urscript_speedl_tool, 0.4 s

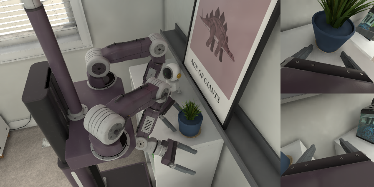R 164 942 528, 89 39 -23, -24 0 -97, 96. L 133 962 782, 62 65 -45, -59 0 -81, 110. Camera 983, -6 68 73, 100 9 0

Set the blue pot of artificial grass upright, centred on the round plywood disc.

speedl(in_tool([0.000, 0.000, 0.000, 0.00, 0.00, 0.00]), a=5) # right
rq_move(32) # right
speedl(in_tool([-0.047, 0.000, -0.117, 0.00, 0.00, 0.00]), a=5) # left
rq_move(0) # left
